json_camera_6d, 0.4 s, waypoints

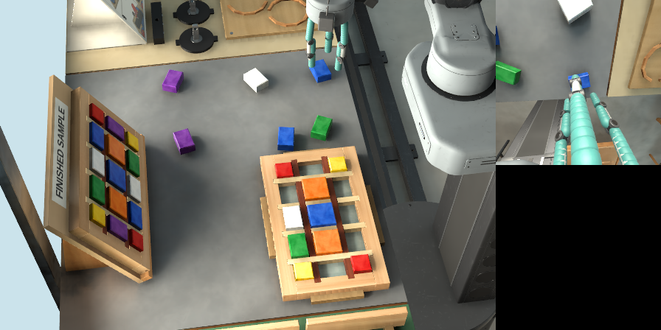R 177 -243 1796, 3 61 80, -75 -51 41, 53. Base. Camera 1351, -2 -60 -80
{"arm": {"position": [0.177, -0.243, 1.796], "rotation": [-0.656, 0.611, -0.442, -0.754, -0.509, 0.415], "gripper": 0.053}, "base": [0.000, 0.000, 0.000]}

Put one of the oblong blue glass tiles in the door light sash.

{"arm": {"position": [0.176, -0.241, 1.804], "rotation": [-0.657, 0.616, -0.435, -0.753, -0.514, 0.410], "gripper": 0.053}, "base": [0.000, 0.000, 0.000]}
